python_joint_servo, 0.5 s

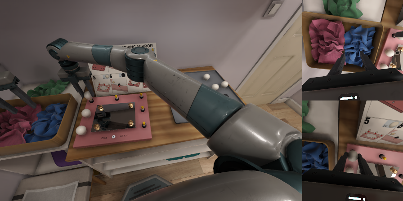R joints 87 -13 -86 47 -95 91 -109, 681 169 91, 0 0 -100, -20 -98 0, 43. L joints 82 57 -71 96 87 -103 44, 611 413 155, 0 0 -100, 12 -99 0, 60. Torso joints 650. Base. Head -19 49. Camera 130 -22 572, 62 -21 -76, -33 -95 0
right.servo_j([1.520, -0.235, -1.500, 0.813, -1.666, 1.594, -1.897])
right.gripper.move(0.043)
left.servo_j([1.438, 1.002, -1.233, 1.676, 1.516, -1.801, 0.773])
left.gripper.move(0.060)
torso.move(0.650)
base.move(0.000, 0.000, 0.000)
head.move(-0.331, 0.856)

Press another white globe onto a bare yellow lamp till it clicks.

right.servo_j([1.480, -0.235, -1.523, 0.809, -1.686, 1.556, -1.899])
right.gripper.move(0.033)
